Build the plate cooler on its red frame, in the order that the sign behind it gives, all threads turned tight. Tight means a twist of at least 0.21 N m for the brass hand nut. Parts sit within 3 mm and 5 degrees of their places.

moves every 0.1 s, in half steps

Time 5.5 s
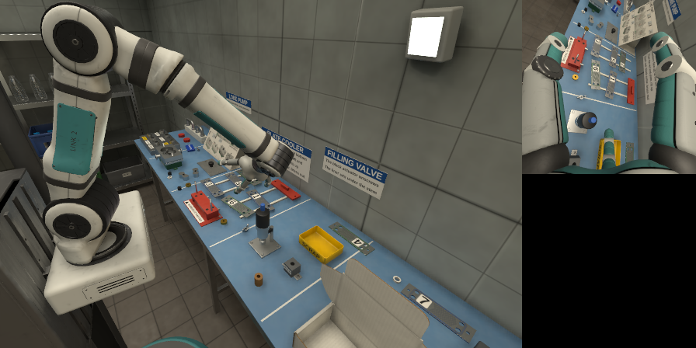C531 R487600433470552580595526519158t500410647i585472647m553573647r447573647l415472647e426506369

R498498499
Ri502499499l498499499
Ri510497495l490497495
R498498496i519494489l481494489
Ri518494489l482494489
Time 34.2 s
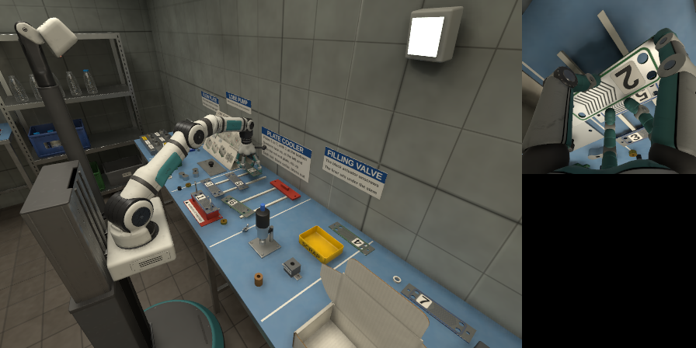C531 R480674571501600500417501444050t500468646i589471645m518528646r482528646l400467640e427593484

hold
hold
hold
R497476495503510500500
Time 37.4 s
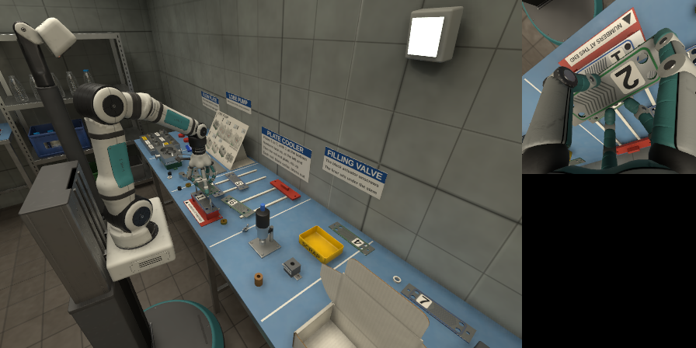C531 R429659501498600499580502560050t500468646i589471645m518528646r482528646l400467640e390546422

R492528488499516501500
R498514496500506500500
hold
hold
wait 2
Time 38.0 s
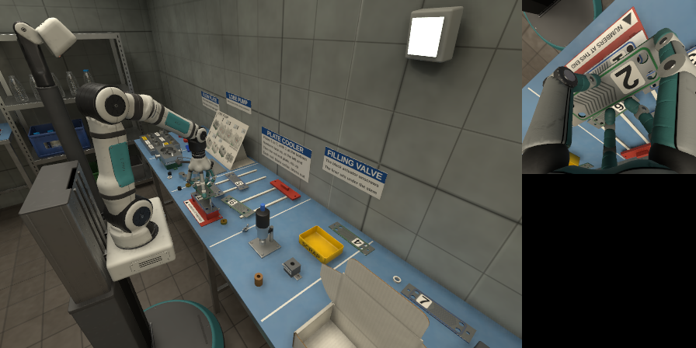C531 R429662500498600499582502557050t500468646i589471645m518528646r482528646l400467640e390546424

hold
R501498499
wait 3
R503502497
R503506497
R503504497
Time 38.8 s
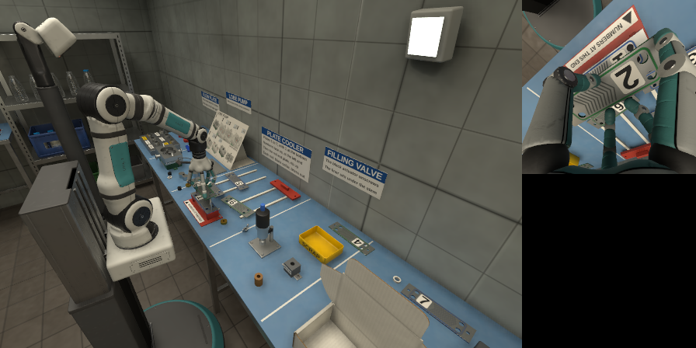C531 R430662500498600499582502557050t500468646i589471645m518528646r482528646l400467640e391546424

hold
hold
hold
R499500499499500501500
R499504499
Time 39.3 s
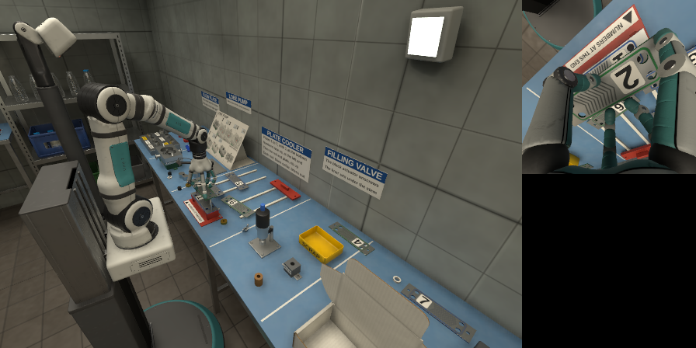C531 R430663500498600498582503557050t500468646i589471645m518528646r482528646l400467640e391546425

R500506497
R500508497
R500510497
R500514497
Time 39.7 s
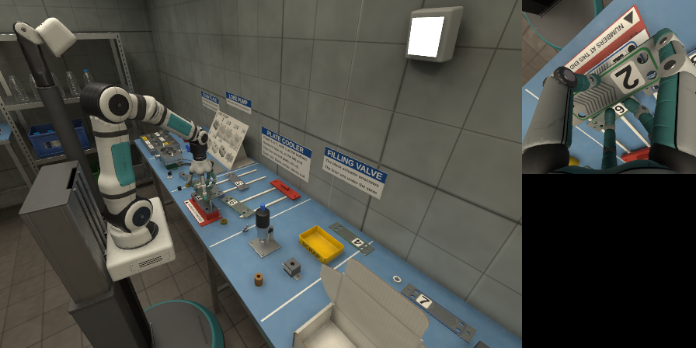C531 R430665500498600498582503557050t500468646i589471645m518528646r482528646l400467640e392546426

R500520497
R500526497
R500530497
R500530497
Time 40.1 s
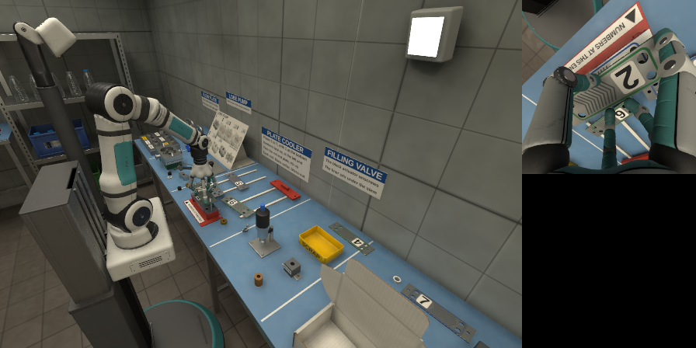C531 R430671500498600498582503557050t500468646i589471645m518528646r482528646l400467640e393547429

R500530497
R500530497
R499528499
R499526499
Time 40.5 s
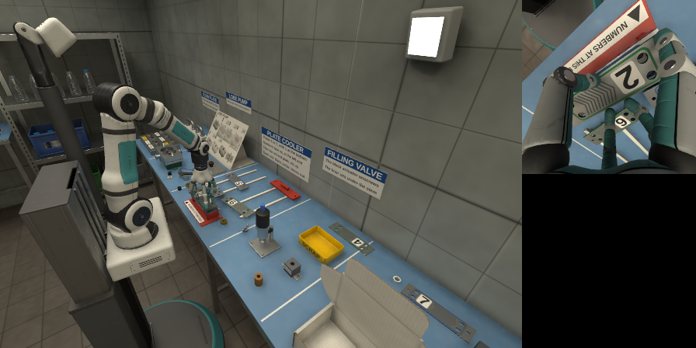C531 R429678500498600498582503557050t500468646i589471645m518528646r482528646l400467640e396548434

R500520497
R500514497r503493498
Rt500504498i506498497m501497499r500497499l497499498
Rt500495500i516495491m506504501r495503501l492497493
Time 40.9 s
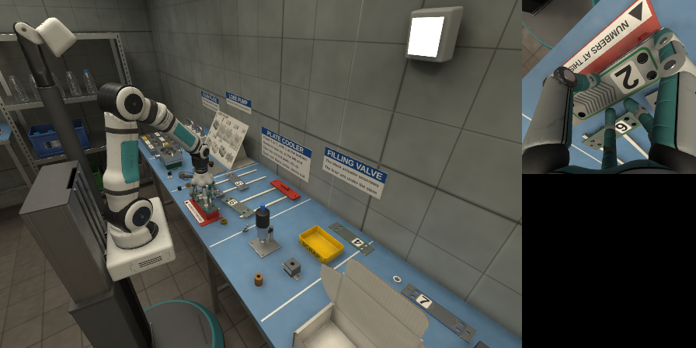C531 R430681500498600498582503557049t500467646i590471645m517528645r483527646l400467640e397548436

Rt500489500i517494489m509508501r491508501l492497493
Rt500488501i515495490m508509501r491509501l494498495
Ri510497492l494499495
Rt500497500i507498494l495499496
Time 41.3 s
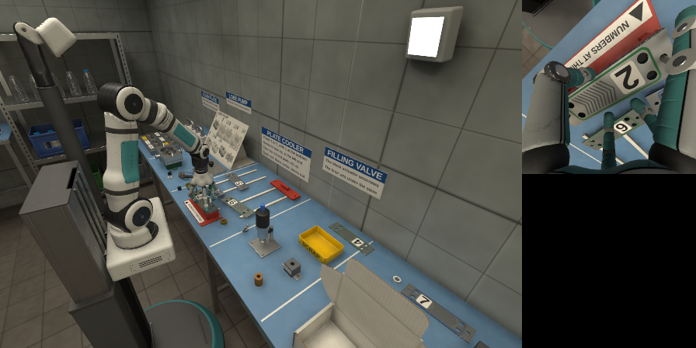C531 R429681500498600498582503557071t500456647i609464633m525535646r474535647l394465635e397548436

Rm501501500
Rl496499497
Ri502499498l496499497
Ri503499497l496499496
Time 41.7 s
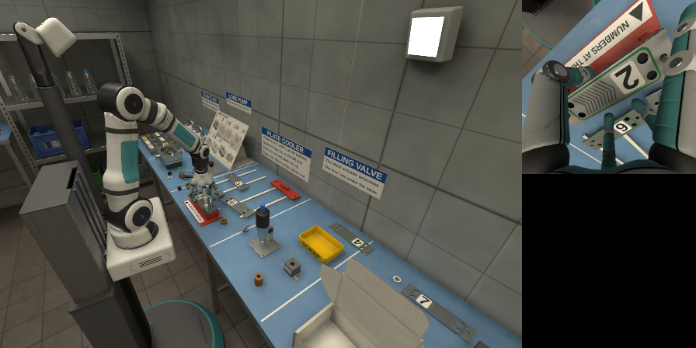C531 R429681500498600498582503557074t500455646i611464631m526536646r473536647l390464632e397548436

Rl497499497
Ri501500499l497499497
R500496497i501500499
R500480497
R500460497i502499498
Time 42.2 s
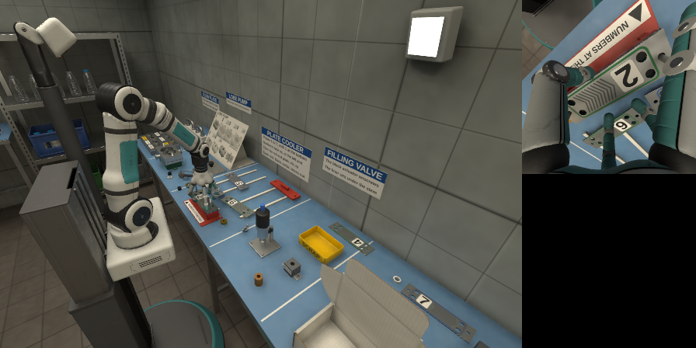C531 R429678500498600498582503557074t500455646i611464631m526536646r473536647l389464631e396548435

R499442499
R499432499
R501424499i501500499
R502422504
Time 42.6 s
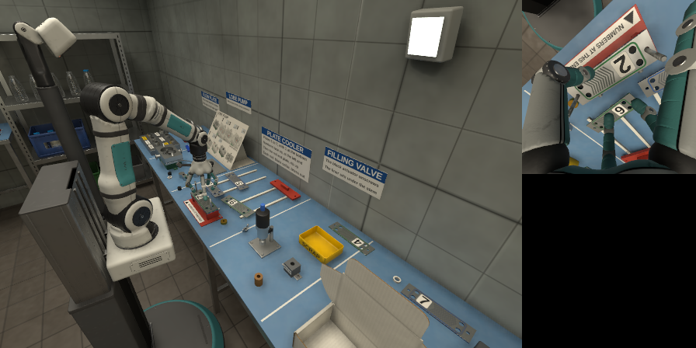C531 R429664500498600498582503557074t500455646i613463629m526536646r473536647l389464631e392546426

R499432534504500498500
R500450567507500495500
R501474592511500494500
R502492603514500493500i502499498
